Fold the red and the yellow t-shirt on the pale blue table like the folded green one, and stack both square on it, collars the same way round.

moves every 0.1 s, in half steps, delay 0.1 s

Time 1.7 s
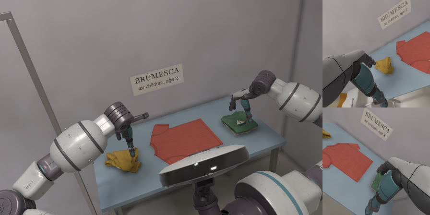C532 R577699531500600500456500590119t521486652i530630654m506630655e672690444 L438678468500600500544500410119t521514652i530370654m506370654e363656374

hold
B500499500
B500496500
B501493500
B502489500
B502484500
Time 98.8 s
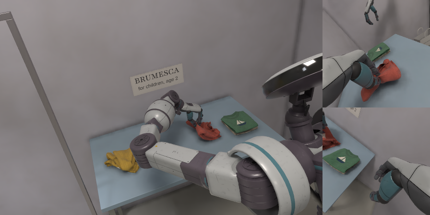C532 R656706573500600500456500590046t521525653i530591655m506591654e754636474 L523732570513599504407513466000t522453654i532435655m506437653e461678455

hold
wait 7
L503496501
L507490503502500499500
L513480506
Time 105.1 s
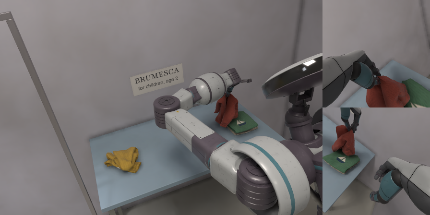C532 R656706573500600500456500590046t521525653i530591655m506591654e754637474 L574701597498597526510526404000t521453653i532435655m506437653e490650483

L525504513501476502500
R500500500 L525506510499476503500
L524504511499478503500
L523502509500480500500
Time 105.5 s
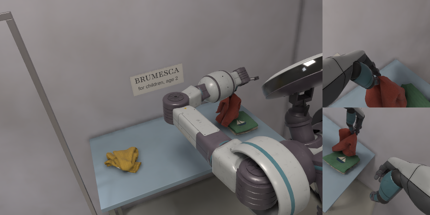C532 R656706573500600500456500590046t521525653i530591655m506591654e754637474 L579702599493597525526526407000t521453653i532435655m506437653e500651488

L516502506500486500500
L509502503500490500500
hold
L500502500501498502500
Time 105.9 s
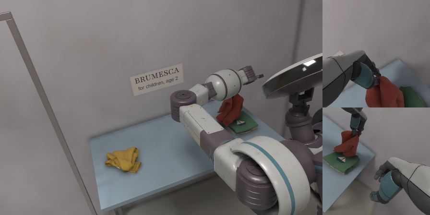C532 R656706573500600500456500590046t521525653i530591655m506591654e754637474 L582703600491597524535526410000t521453653i532435655m506437653e505651490

L500500500m501509496
hold
hold
hold
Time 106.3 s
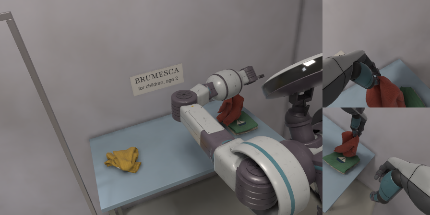C532 R656706573500600500456500590046t521525653i530591655m506591654e754637474 L582703600490596524535526410000t521453653i532435655m506437654e505651491

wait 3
L498494501497500499500
L498484504496500498500e499486498
L497470507495500496500e503478501
L497460509493500497500
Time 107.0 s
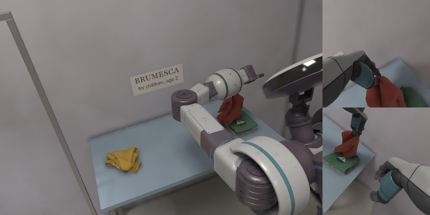C532 R656706573500600500456500590046t521525653i530591655m506591654e754637474 L582701600491597523535524410000t521453653i532435655m506437654e505649491

L497456509492500498500
L498458508492500498500
L498466508493500497500
L499476506496500498500
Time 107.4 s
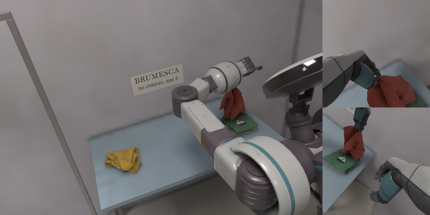C532 R656706573500600500456500590046t521525653i530591655m506591654e754637474 L581693602493598517536519408000t521453653i532435655m506437654e507645491

L498488504
hold
hold
hold
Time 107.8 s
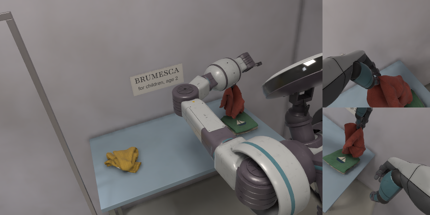C532 R656706573500600500456500590046t521525653i530591655m506591654e754637474 L581690603493598516536517408000t521453653i532435655m506437654e507645491

hold
hold
hold
hold
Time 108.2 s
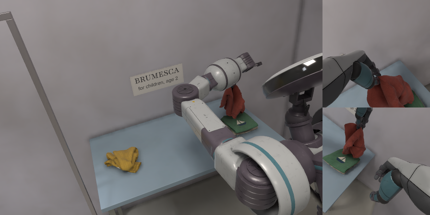C532 R656706573500600500456500590046t521525653i530591655m506591654e754637474 L581690603493598516536518408000t521453653i532435655m506437654e507645491

hold
hold
hold
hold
